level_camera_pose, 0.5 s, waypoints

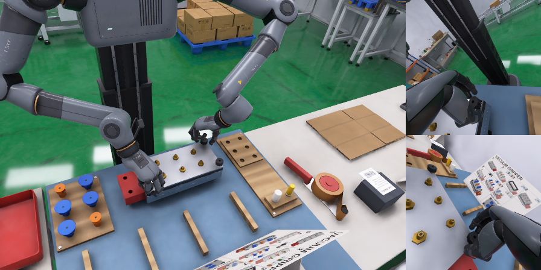R -101 723 527, 0 100 0, 81 0 -58, 35, tips 17 21 124, 26 72 125, 6 72 125, -13 40 66. L 72 720 747, 1 100 0, 93 -1 -36, 36, tips 17 -20 123, 26 -72 124, 6 -73 124, -13 -40 66. Base. Camera 821, 6 68 73, 100 -9 0
R475681382500600500581500442035t500500500i500500500m500500500r500500500 L518680437501600500593499464036t500500500i500500500m500500500r500500500 B500500500

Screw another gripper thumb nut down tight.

R474681382500600501596500528035t500499500i500499500 L518680437501600500586500552036i500499500
